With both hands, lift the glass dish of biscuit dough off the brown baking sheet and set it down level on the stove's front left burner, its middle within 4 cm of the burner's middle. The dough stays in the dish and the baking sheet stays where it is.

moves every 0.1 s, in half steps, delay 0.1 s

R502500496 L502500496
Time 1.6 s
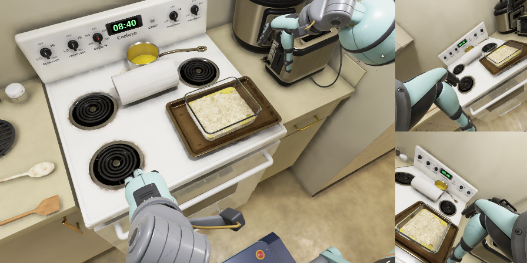C557 R553620391501600500453500588096t515488623i521606624m504606625r487607622e638610358 L485619285500600500547500412096t515512623i521394624m504394625r487393622e475592184

Lt507496501i500497499m500499500
R502498496 Lt537473501i501491496m500491499r500496499
Lt558443487i503475486m500478495r499487495
Lt550418467i505470479m500461483r497472485
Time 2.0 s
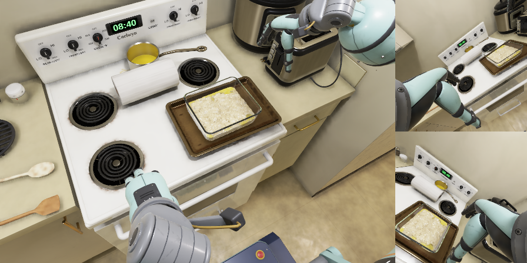C557 R553620391501600500453500588096t515488623i521606624m504606625r487607622e638610358 L485619285500600500547500412095t539498625i522389622m504388625r487391621e475592184

Lt510413453i505470475m500465479r496469480
Lt485439464i503484485r496479484
Lm501491491r498489489
Lt488488492i500497496
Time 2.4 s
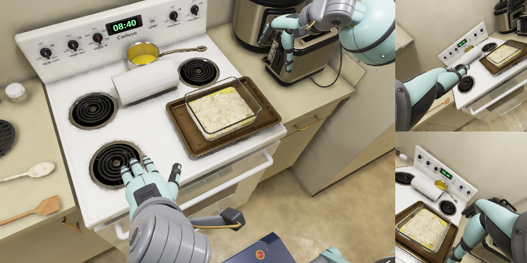C557 R553620391501600500453500588096t515488623i521606624m504606625r487607622e638610358 L485619285500600500547500412035t566404579i527358599m504349604r483358601e475592184

Lt493494497i500499498
Rt507504501i500503499m500501500
Rt537526501i501509496m500509499r500504499 Lt497499500i500500499
Rt558557487i503525486m500522495r499513495 Lt501501501i500500499
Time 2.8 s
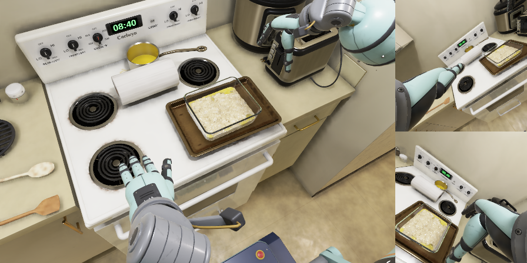C557 R553620391501600500453500588096t520491624i521607624m504607625r487607622e638610358 L485619285500600500547500412028t556396574i526359600m505347602r483355597e475592184

Rt550582467i505530479m500539482r497528485 Lt499500500
Rt510588453i505528478m500535479r496531480 Li500499499
Rt485561464i503516485r496521484 Lt499499500i501495494
Rt480531481m501509492r498511489
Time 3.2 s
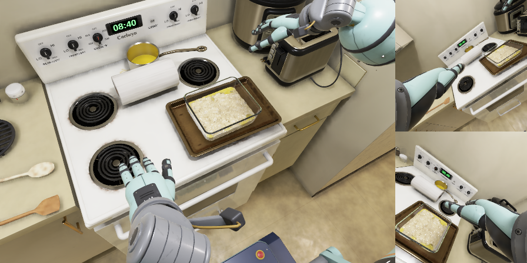C557 R553620391501600500453500588045t575583587i526638603m504648607r484638605e638610358 L485619285500600500547500412027t555396574i526361602m505347602r483355597e475592184

Rt486512493i500503496
Lt501500500
R502498496498502501500 L500504493503500498500t499500500
R501498494495504504500t498501500i500500499 L497512492506500495500t499500500
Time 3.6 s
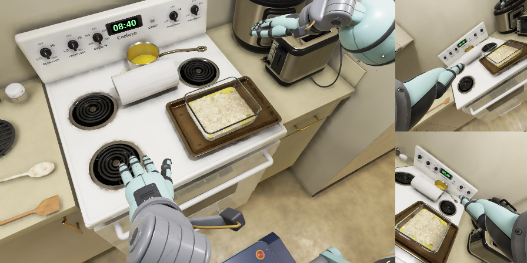C557 R553620391501600500453500588029t557603575i526641600m505653602r483645597e638610358 L485619285500600500547500412029t556396574i527359600m505347602r483355597e475592184

R500496493492506509500 L496524491512500489500
R498496494487508512500i500501499 L494534489515498484500i500500499
R499498496483510515500i500501499 L494542489519498481500
R498498494482510516500i501504495 L496548491522498479500i500500499
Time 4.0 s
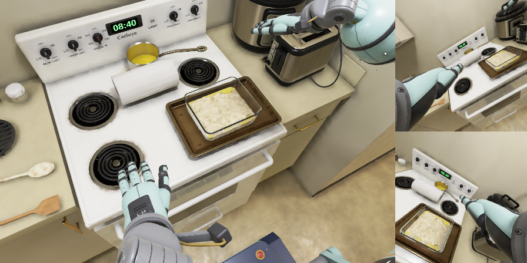C557 R552620390494600493457504590028t556604575i526640602m505653602r483645597e638610358 L484625285509599509548504412028t555396574i527360601m505347602r483355597e470605182

R501500494481512519500 L498552494522498476500i500496495
R501502494480514520500 L500554500521498472500
R502506496477514519500 L503554508522496469500e509628523
R502508496475514521500 L506552515522494469500e521606515
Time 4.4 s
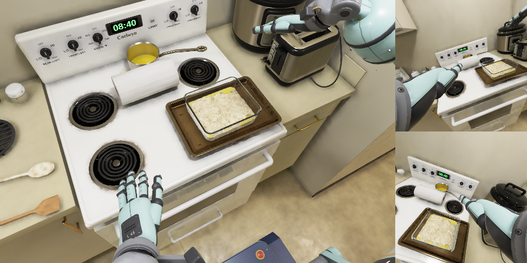C557 R551620389479596480465512593028t556604575i527641600m505653602r483645597e640614359 L484636286527593526551509414028t555396574i526360601m505347602r483355597e465641188

R503510498475514521500 L510548520521494467500e526586511
R503510498478516521500 L513544528518494467500
R503512500478516521500 L516538538517494465500
R503516500477514522500 L519532546513492463500
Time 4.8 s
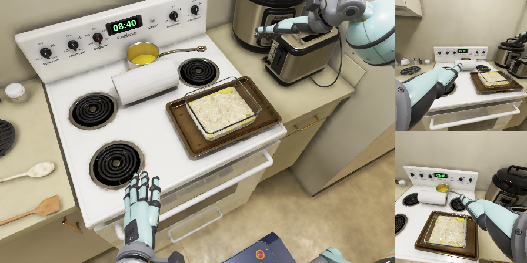C557 R551622389462587467473523593028t556604575i527641600m505653602r483645597e643619360 L487645292547579540557508418028t555396574i526360601m505347602r483355597e472664190

R504518502475514521500 L520526555508492464500
R507520502475514521500 L524518562505492464500
R507522502478514521500 L524512567503490463500e484506562
R508522504478516521500 L526506573498490464500e483510582
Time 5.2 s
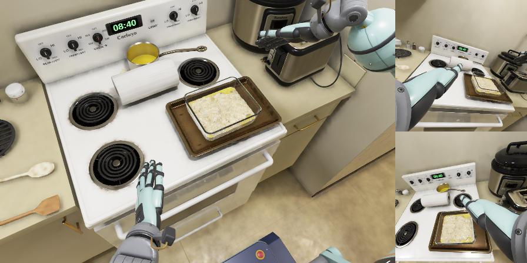C557 R551626389446573458478536591028t556604575i527641600m505653602r483645597e647626360 L492650306564561547562495422028t555396574i526359601m505347602r483355597e473670194

R506524505475516521500 L527502577497490465500
R508526507475514521500 L525498581495490466500
R510532507477514519500 L523498582492490466500
R510530507478514521500 L523496582492490466500
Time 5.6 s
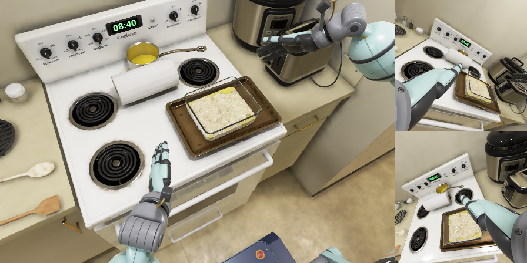C557 R551631391431556454482548586028t556604575i527641600m505653602r483645597e653635360 L498650323574545549564476427028t555396574i526359601m505347602r483355597e471672210

R510532507477514522500 L525496584491492467500
R513534508477516522500 L523498585489492466500
R514536509477516519500 L520498585489492466500
R516540511477514519500 L517502584489490468500
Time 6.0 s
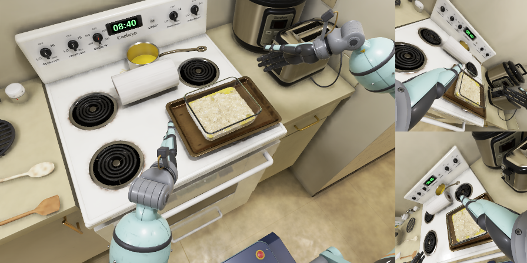C557 R553638393419537455483559579028t556604575i527641600m505653602r483645597e660645357 L503650342581530551559454433028t555396574i526359601m505347602r483355597e474676231

R514540509477514522500 L517504584489490468500
R514544509477514522500 L516508583491492467500
R516542511477514519500 L513510578491492467500
R514538509480512517500 L510512567493492470500
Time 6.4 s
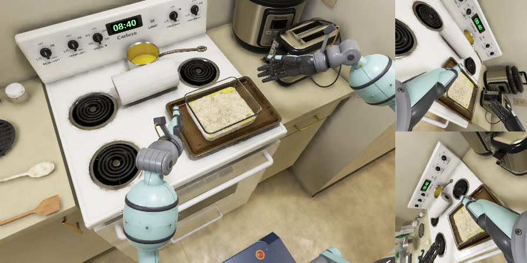C557 R555646396410516459481569570028t556604575i527641600m505653602r483645597e666655353 L506651360583514553549436441028t555396574i526359601m505347602r483355597e480677249

R512532506485512513500e491540487 L508512551495492476500
R510524503488508511500e486532491 L506510535495494484500
R506514501493504508500 L504504522497494490500
R504504499 L502500509498496494500
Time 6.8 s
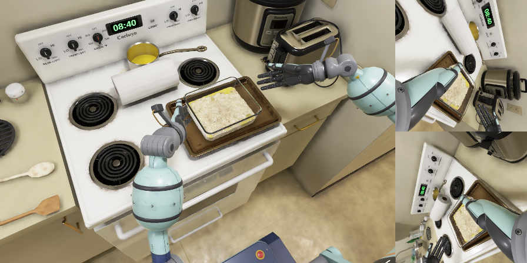C557 R557653398407503464478574563028t556604575i527641600m505653602r483645597e669662350 L508653371582504556540426446028t555396574i526359601m505347602r483355597e485678258

R503502498498502501500 L500500500
hold
hold
hold
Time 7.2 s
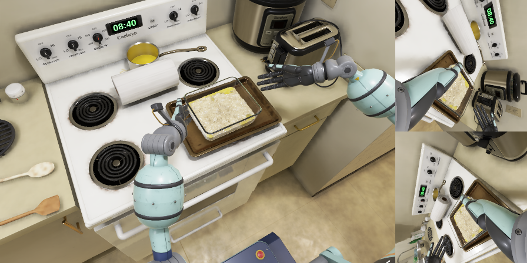C557 R557653399406502465478575563028t556604575i527641600m505653602r483645597e670663349 L508653372582503557540425447028t555396574i526359601m505347602r483355597e486678259

hold
R504496495 L501496494
L502494493
hold
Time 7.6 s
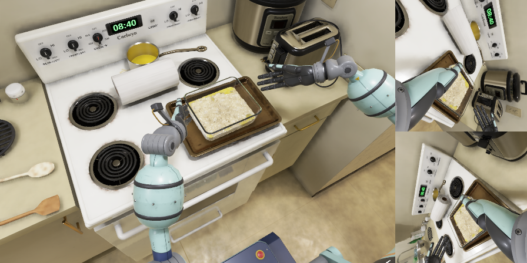C557 R557653398406502465478575563028t556604575i527641600m505653602r483645597e670663349 L507653372582503558540425447028t555396574i526359600m505347602r483355597e486678259

R502496496
hold
hold
R499506496 L499506498
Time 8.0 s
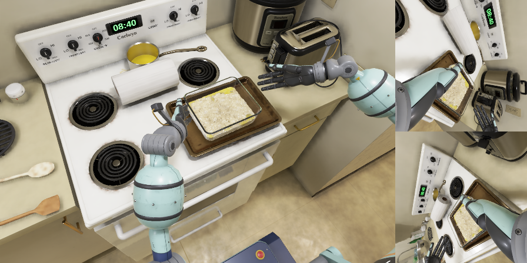C557 R557653398406502465478575563028t556604575i527641600m505653602r483645597e670663349 L508653372582503558540425447028t555396574i526359600m505347602r483355597e486678259

R498516497 L498516497
R496530498 L496530498502502499500
R494540499 L494540502
R493546500500502500500 L495546504
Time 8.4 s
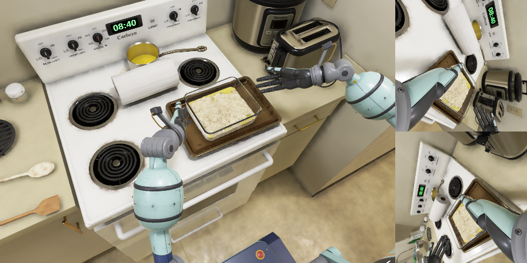C557 R557657398406502465478575563028t556604575i527641600m505653602r483645597e670665348 L507658372582502557539425446028t555396574i526359600m505347602r483355597e487679258

R494546502 L499546506
R494542499 L504542505
R492534496 L509532506
R489526496 L512526506
